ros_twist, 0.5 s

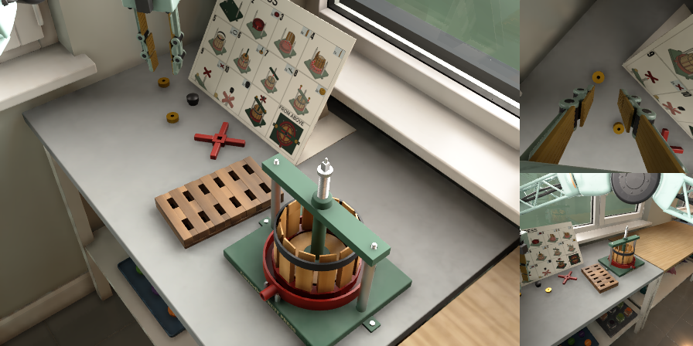R 887 672 96, 3 2 -100, 60 -80 0, 48. Base. Camera 319 -409 906, 44 55 -71, 78 -63 -1

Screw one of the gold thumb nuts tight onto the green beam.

twist: {linear: {x: 0.007, y: 0.054, z: -0.070}, angular: {x: 0.01, y: -0.01, z: 0.05}}
gripper: {position: 0.048}
cmd_vel: {linear: {x: 0.000, y: 0.000}, angular: {z: 0.000}}
